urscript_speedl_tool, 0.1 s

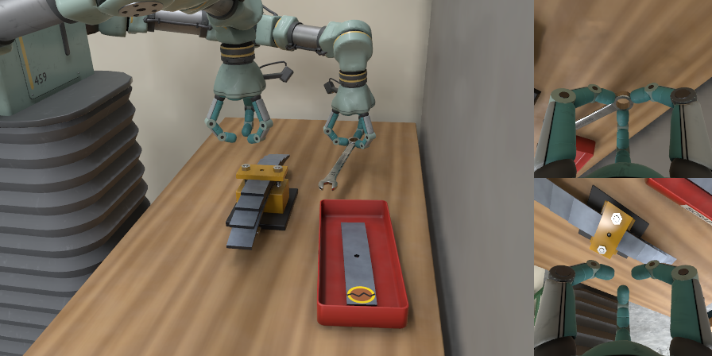R -60 356 901, 0 100 0, -21 0 -98, 27, tips 0 -22 132, 19 11 132, -18 11 132. L 180 459 1103, 5 100 8, 51 -9 85, 23, tips 0 20 131, 16 -11 131, -16 -10 131. Base. Camera 1368, -2 44 90, 100 4 0

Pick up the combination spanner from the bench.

speedl(in_tool([0.000, 0.000, 0.000, 0.00, 0.00, 0.00]), a=5) # right
rq_move(207) # right
set_thumb([0.000, 0.000, 0.000]) # right
set_index([0.000, 0.000, 0.000]) # right
set_middle([0.000, 0.000, 0.000]) # right
speedl(in_tool([0.092, -0.011, -0.163, -0.02, 0.01, -0.13]), a=5) # left
rq_move(240) # left
set_thumb([0.000, 0.000, 0.000]) # left
set_index([0.000, 0.000, 0.000]) # left
set_middle([0.000, 0.000, 0.000]) # left
set_base([0.000, 0.000, 0.00])
